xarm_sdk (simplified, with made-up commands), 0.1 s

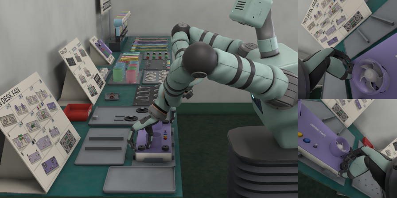R 445 -107 55, 0 0 -100, 99 -15 0, 32, tips 13 17 105, 20 61 106, 6 62 105. L 527 147 54, 0 0 -100, -97 -24 0, 31, tips 13 -18 104, 20 -61 105, 5 -61 105. Base. Camera 453 1460 618, 3 -96 -29, -100 -3 -1
right.set_servo_cartesian([444.9, -106.6, 54.8, -179.9, 0.0, 81.6])
right.set_gripper_position(333)
right.move_thumb(12.8, 17.0, 104.9)
right.move_index(19.9, 60.9, 105.7)
right.move_middle(5.6, 61.5, 105.0)
left.set_servo_cartesian([527.0, 147.4, 54.3, -179.9, 0.2, -76.4])
left.set_gripper_position(323)
left.move_thumb(13.0, -17.6, 104.4)
left.move_index(20.1, -61.1, 105.3)
left.move_middle(5.0, -60.6, 105.2)
base.move(0.0, 0.0, 0.0)

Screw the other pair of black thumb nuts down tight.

right.set_servo_cartesian([444.2, -107.5, 54.3, -179.9, 0.0, 81.6])
right.set_gripper_position(281)
right.move_thumb(12.8, 21.0, 104.9)
right.move_index(19.9, 56.9, 105.7)
right.move_middle(5.6, 59.5, 106.0)
left.set_servo_cartesian([526.4, 146.5, 54.7, -179.9, 0.2, -76.4])
left.set_gripper_position(280)
left.move_thumb(13.0, -20.6, 104.5)
left.move_index(20.1, -58.1, 105.3)
left.move_middle(5.0, -57.6, 105.2)
base.move(0.1, 0.1, 0.0)
